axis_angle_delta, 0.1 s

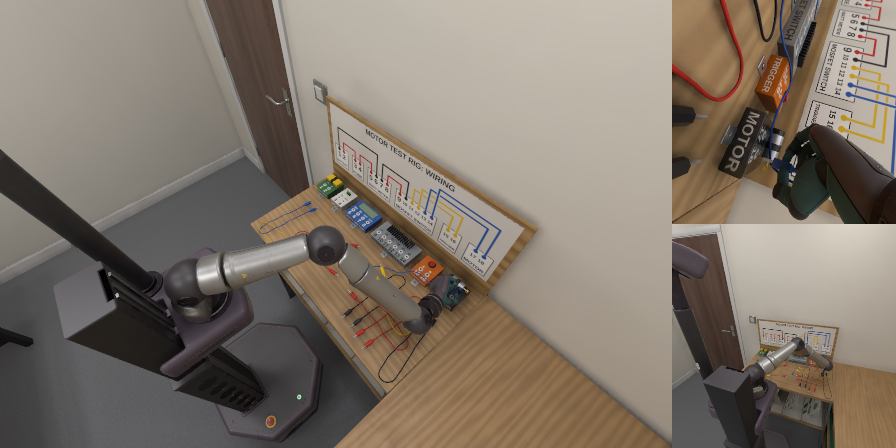R 700 -399 898, 75 -49 -45, 55 84 0, 2, tips 18 35 106, 18 57 107, 7 45 62, -10 43 56, -22 42 51. Base. Camera 175 -523 1862, 33 50 -80, 78 -62 -7

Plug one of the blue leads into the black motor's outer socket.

position: -0.4 -0.2 3.0; rotation: -0.03 -0.09 -1.00 4.6; gripper: 0.0; thumb: 0.0 0.7 -0.3; index: 0.1 -0.7 -0.3; middle: 0.0 0.0 0.0; ring: 0.0 0.0 0.0; little: 0.0 0.0 0.0
base: 0.0 0.0 0.0
